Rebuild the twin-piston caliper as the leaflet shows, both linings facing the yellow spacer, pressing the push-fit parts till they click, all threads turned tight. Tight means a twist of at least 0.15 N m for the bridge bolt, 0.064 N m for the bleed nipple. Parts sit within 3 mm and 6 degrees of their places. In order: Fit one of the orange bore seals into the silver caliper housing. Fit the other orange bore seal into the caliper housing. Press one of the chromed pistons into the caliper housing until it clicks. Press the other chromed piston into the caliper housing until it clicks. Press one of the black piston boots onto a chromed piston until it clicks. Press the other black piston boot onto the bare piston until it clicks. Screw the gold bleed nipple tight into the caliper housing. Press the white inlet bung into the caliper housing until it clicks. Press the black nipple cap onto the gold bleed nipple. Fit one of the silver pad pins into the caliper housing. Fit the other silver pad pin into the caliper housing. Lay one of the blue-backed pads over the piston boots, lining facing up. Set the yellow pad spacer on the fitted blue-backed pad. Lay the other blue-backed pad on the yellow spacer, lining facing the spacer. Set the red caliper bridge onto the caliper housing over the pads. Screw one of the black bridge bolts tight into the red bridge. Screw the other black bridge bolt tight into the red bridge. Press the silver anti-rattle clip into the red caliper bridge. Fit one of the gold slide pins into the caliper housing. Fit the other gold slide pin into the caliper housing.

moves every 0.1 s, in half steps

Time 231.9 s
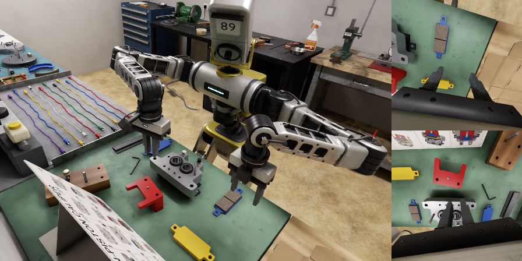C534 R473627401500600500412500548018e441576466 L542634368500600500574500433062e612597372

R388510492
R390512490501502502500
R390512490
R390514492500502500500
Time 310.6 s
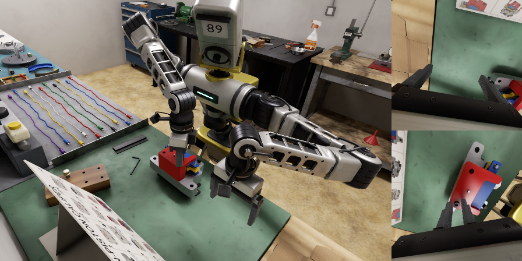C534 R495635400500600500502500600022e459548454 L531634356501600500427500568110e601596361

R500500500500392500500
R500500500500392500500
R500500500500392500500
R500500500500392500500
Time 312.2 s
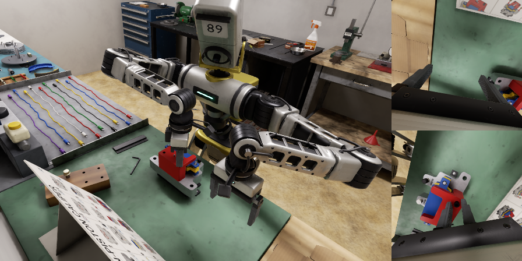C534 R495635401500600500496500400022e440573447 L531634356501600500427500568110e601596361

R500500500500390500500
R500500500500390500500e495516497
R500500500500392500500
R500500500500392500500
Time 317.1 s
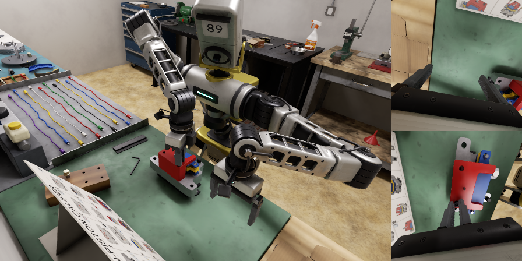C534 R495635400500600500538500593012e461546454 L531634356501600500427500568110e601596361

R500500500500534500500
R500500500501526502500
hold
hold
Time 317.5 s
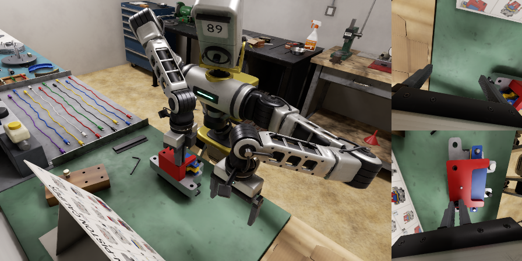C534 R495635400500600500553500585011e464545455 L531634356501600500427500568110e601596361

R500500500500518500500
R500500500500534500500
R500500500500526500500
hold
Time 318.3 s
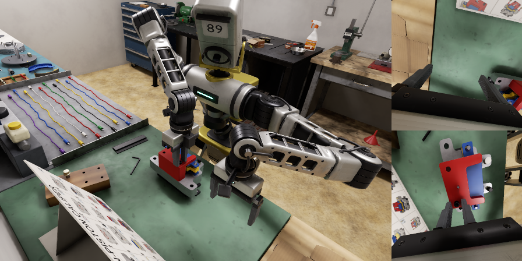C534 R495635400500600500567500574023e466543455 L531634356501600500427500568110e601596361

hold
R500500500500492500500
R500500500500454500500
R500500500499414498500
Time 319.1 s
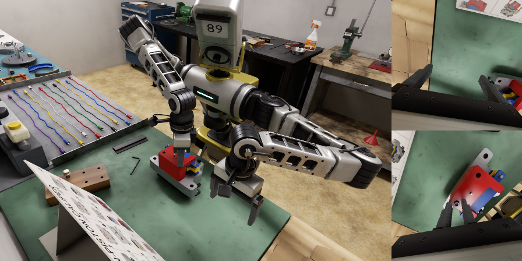C534 R495635400500600500480500598023e455550453 L531634356501600500427500568110e601596361

R500500500500392500500
R500500500500392500500
R500500500500392500500
R500500500500398500500
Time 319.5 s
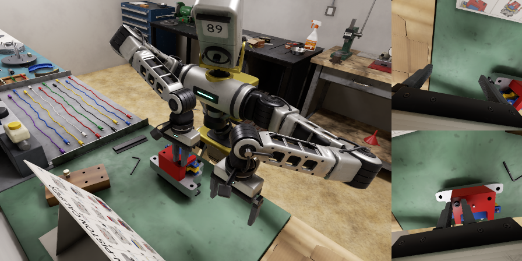C534 R495635400500600500416500554023e448558450 L531634356501600500427500568110e601596361

R500500500500436500500
R500500500500476500500
hold
hold
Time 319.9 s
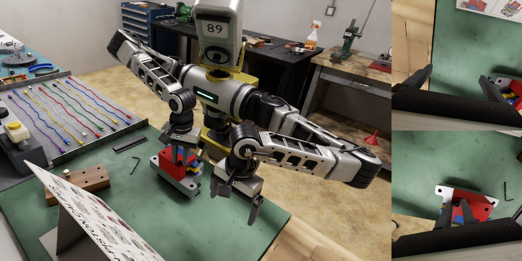C534 R495635400500600500404500527023e447560450 L531634356501600500427500568110e601596361

R500500500500502500478
hold
hold
hold
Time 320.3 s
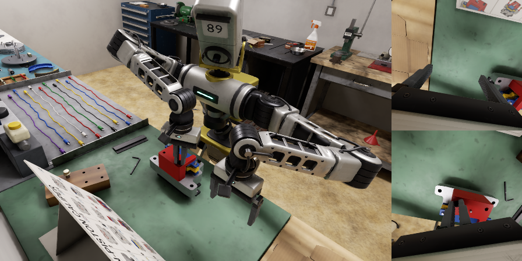C534 R495635401500600500404500528011e447560450 L531634356501600500427500568110e601596361

R500502500500504500500
R500502500500520500500
R500502500500534500500
R500500500500528500500
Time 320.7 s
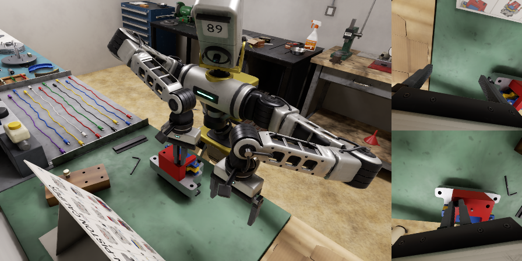C534 R495635400500600500409500541011e447559450 L531634356501600500427500568110e601596361

hold
hold
R500500500500502500511
hold
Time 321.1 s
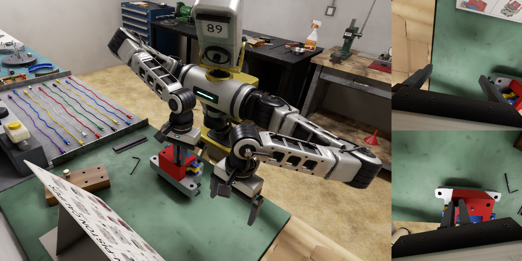C534 R495635401500600500410500543022e447559450 L531634356501600500427500568110e601596361

hold
hold
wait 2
R496482499
R485464498500498500500
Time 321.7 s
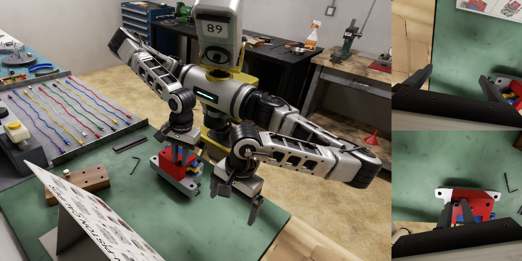C534 R495633400500600500410500544022e447558451 L531634356501600500427500568110e601596361

R459462492
R430476487498496501500
R407492485498494501500
R397502486499494502500
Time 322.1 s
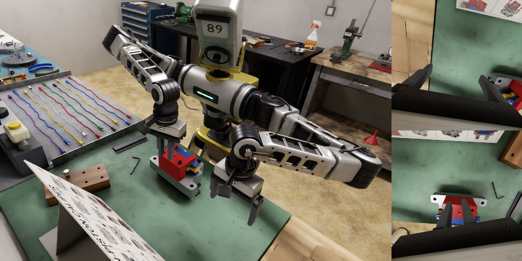C534 R484628399500600499409500542022e440559456 L531634356501600500427500568110e601596361

R395508484497496503500e460516529
R396512482496496501500e463518526
R396514482496494501500
R394512482497494503506
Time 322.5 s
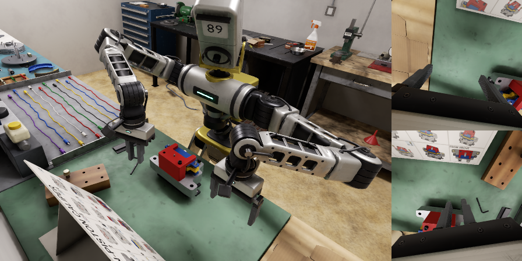C534 R462630395499600497408500538022e432563462 L531634356501600500427500568110e601597361

R395512484499494502500
R396512484498494501500
R396514482496496501500
R396512482497496503500
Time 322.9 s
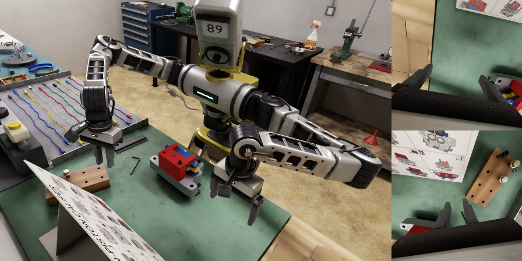C534 R439632392499600495406500534028e426570465 L531634356500600500427500568110e601597361

R396512482497494503500
R396512482496494501500
R396514482496494501500
R398514483
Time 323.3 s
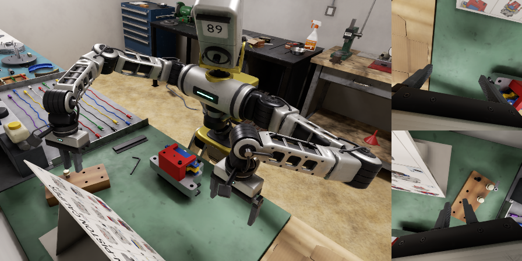C534 R416635388498600493405500530028e424577463 L531634356501600500427500568110e601597361

R407518485497496503500
R422524485497496503500
R452530490498496501500
R480532495
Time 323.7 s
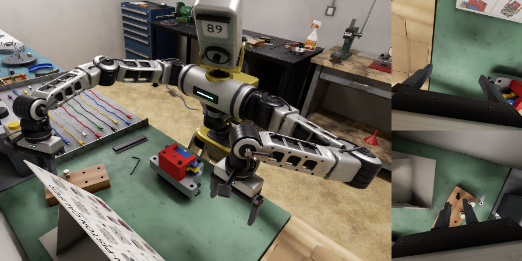C534 R397641385498600491404500527028e426585457 L531634356501600500427500568110e601597361

R495522497
hold
hold
hold
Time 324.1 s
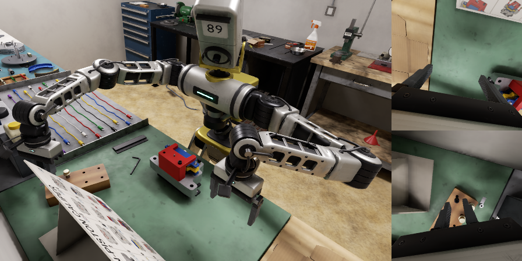C534 R397644385498600491404500527028e426586456 L531634356501600500427500568110e601597361

R500512500
R501522498
R501524498
R499518498
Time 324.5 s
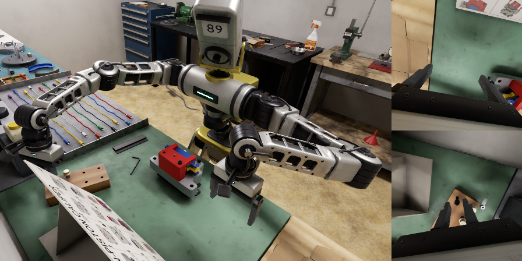C534 R397647384498600491404500527028e425588456 L531634356501600500427500568110e601597361

R500514500
R500514500
hold
hold
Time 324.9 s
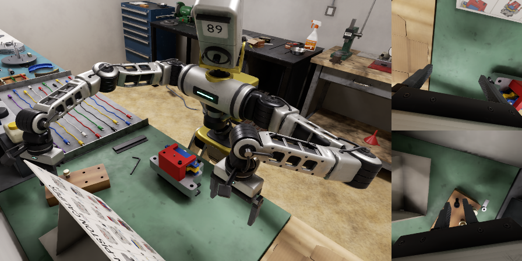C534 R397650384498600491404500527028e425589456 L531634356501600500427500568110e601597361

R502500499500500500479
hold
R500500500
hold
hold
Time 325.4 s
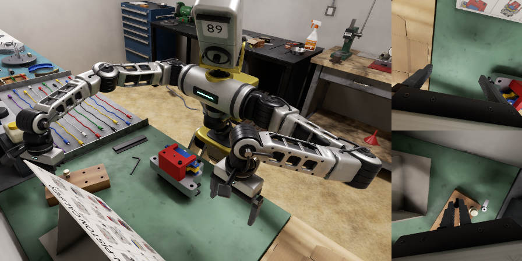C534 R397650384498600491404500527012e425589456 L531634356501600500427500568110e601597361

hold
R500472500
R500440500500498500500
R504412501498490501500
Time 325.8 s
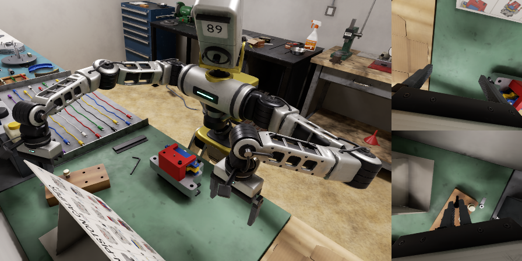C534 R397644384498600491404500526012e426587456 L531634356501600500427500568110e601597361

R511402503500482500500
R525400508500472500500
R543408514500462500500e502444522
R564426522500454500500e494442539
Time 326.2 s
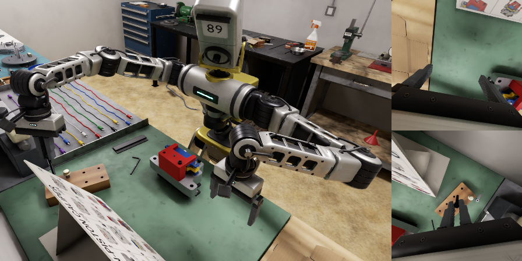C534 R404621387500599490400500502012e427576459 L531634356501600500427500568110e601597361

R582446528502448499500e489454546
R593464531502446499500
R597474532501444498500
R600480534501442498500
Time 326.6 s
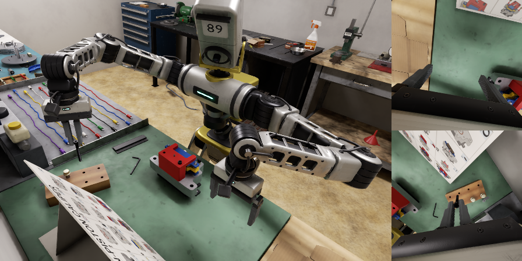C534 R424613393504600491407500462012e424568469 L531634356501600500427500568110e601596361

R600480534499442498500
R600480534500442500500
R600478534502444499500
R600480534501444498500e509482504
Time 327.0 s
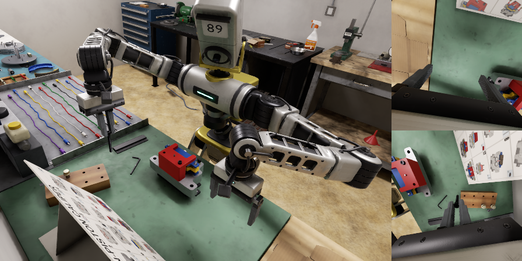C534 R445609400507600494431500427012e424565473 L531634356501600500427500568110e601596361

R600480534501442498500
R600480534500442500500
R599480532500444500500
R597488532501444498500
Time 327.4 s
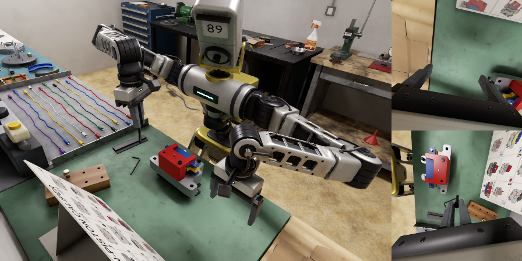C534 R464605407508600497463500407012e427561472 L531634356501600500427500568110e601597361

R594500533501446498500
R576522528502454499500
R555540519500464500500e507508480
R529554509499476498500e498516486
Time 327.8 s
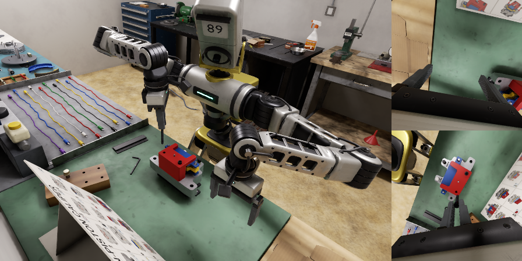C534 R481610413509600501500501400012e429562467 L531634356501600500427500568110e601597361

R511556503499486498500
R502536501
R500512500500498500500
hold
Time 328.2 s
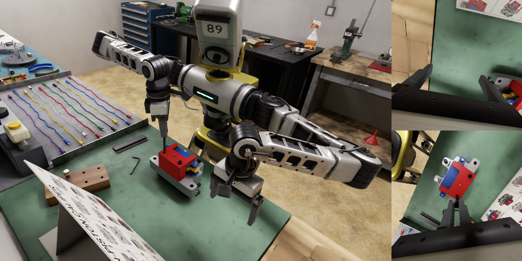C534 R482617413510600501504501400012e428565466 L531634356501600500427500568110e601597361

hold
R496506501
R495510503
R497508503
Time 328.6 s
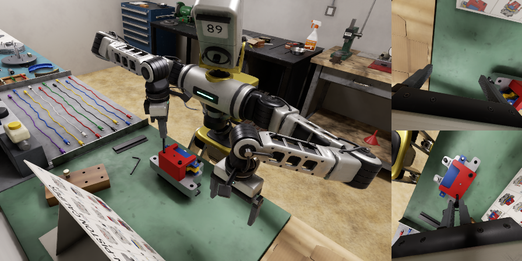C534 R481618413510600501504501400012e427565466 L531634356501600500427500568110e601597361

hold
hold
hold
R500504500
R500508500
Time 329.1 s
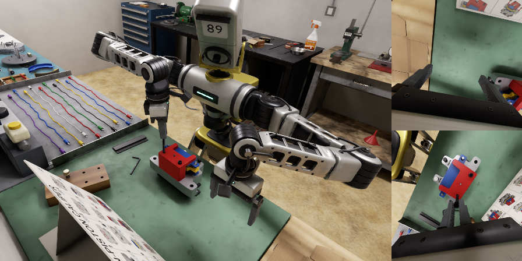C534 R481619413510600501504501400012e427566466 L531634356501600500427500568110e601597361

R500510500
R500510500
hold
hold
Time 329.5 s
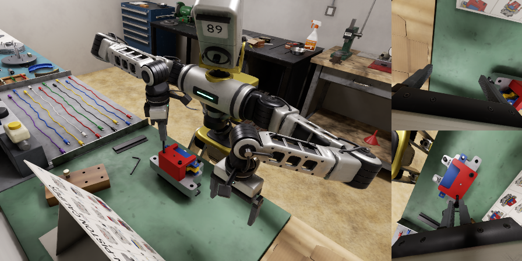C534 R481620413510600501504501400012e427567466 L531634356501600500427500568110e601597361

hold
R500516500
R500534500
R500542500
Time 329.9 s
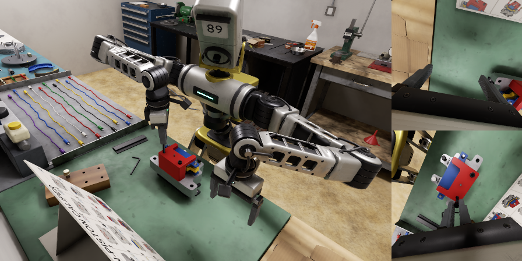C534 R481625413510600501504501400012e426568465 L531634356501600500427500568110e601597361

R500540500
R500540500
R500538500
R500528500
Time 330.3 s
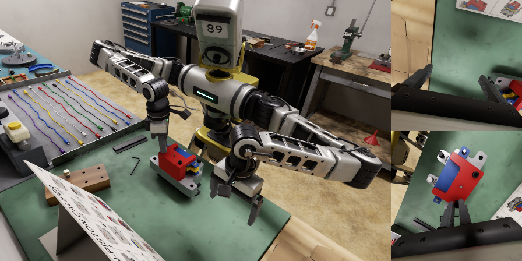C534 R481633413510600501504501400012e425572464 L531634356501600500427500568110e601597361

R500516500
hold
R500502500
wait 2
R500502500500500500513
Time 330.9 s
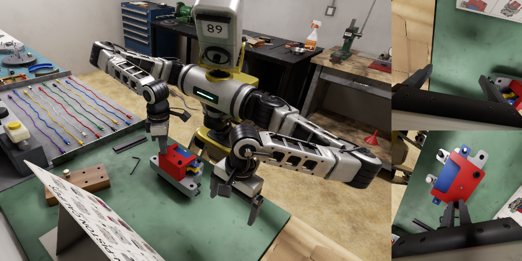C534 R481634413510600501504501400012e425573463 L531634356501600500427500568110e601597361

hold
hold
hold
R500498500501480502500e503496497
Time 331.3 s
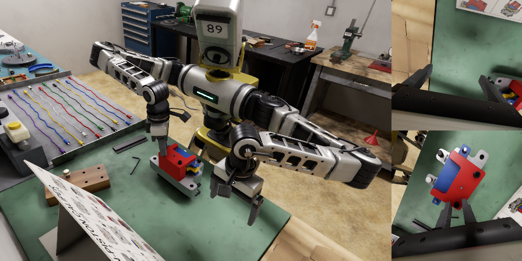C534 R481635413510600501505501400025e425573463 L531634356501600500427500568110e601597361

R500496500499444504500
R500494500499418504500
R500498500499410504500
R500500500497408503500e503510489
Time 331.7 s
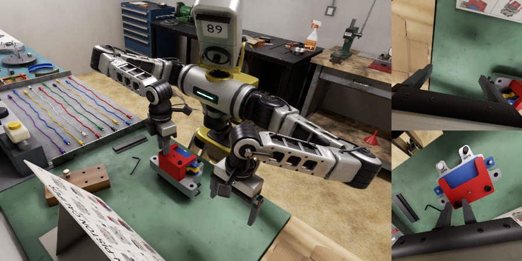C534 R481634413504600505560501420025e426575461 L531634356501600500427500568110e601597361

R498500501495408503500
R498498501495408503500
R500500500497408503500
R502504499496408501500
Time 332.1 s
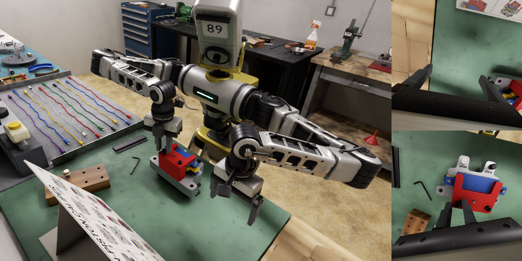C534 R481634413500600503597501476025e426578459 L531634356501600500427500568110e601597361

R500506500496408499500e494516500
R498504501496430499500
R500502500498466501500
hold
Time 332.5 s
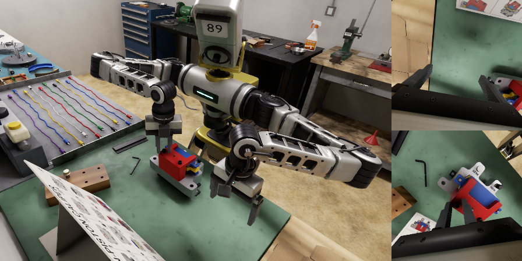C534 R481635413500600500599500517025e425581459 L531634356501600500427500568110e601596361

R500500500500500500500
hold
R500500500500500500482
hold
